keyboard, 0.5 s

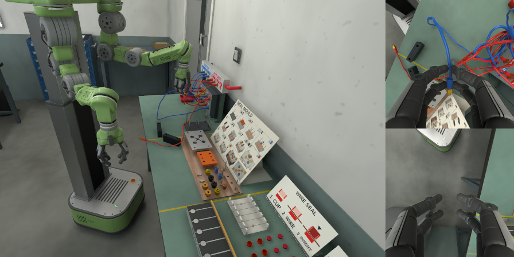R -275 578 677, 0 100 0, 94 0 35, 27, tips 18 -21 147, 18 21 146, -18 22 146, -18 -21 146. L -33 517 1267, -2 100 3, 67 -1 74, 2, tips 18 7 147, 18 -10 148, -18 -11 146, -18 12 147. Base. Camera 756, 3 52 85, 100 -6 0

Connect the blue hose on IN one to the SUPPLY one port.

R> x1 L> d21 r28 w90 k1 q23 l1 x2 thumb 0 9 7 index 0 -13 11 middle 0 -13 10 ring 0 13 11
